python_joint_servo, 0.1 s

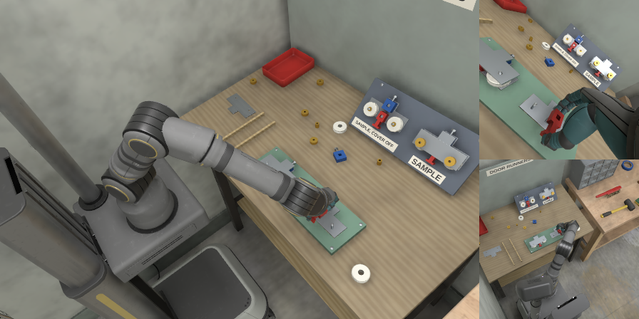R joints 60 30 7 98 36 45 -76, 393 -305 63, -12 13 -98, 99 2 -12, 43, tips 12 10 104, 17 64 105, 3 65 105. Torso joints 542. Base. Camera 70 -662 891, 25 59 -77, 80 -57 -17
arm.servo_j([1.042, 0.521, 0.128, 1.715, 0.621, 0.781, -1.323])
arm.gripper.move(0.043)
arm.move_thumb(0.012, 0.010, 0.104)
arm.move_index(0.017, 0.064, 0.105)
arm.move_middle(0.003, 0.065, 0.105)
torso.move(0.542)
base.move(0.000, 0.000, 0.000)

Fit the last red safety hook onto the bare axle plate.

arm.servo_j([1.048, 0.541, 0.133, 1.722, 0.633, 0.754, -1.344])
arm.gripper.move(0.028)
arm.move_thumb(0.014, 0.031, 0.101)
arm.move_index(0.017, 0.051, 0.103)
arm.move_middle(0.004, 0.058, 0.104)
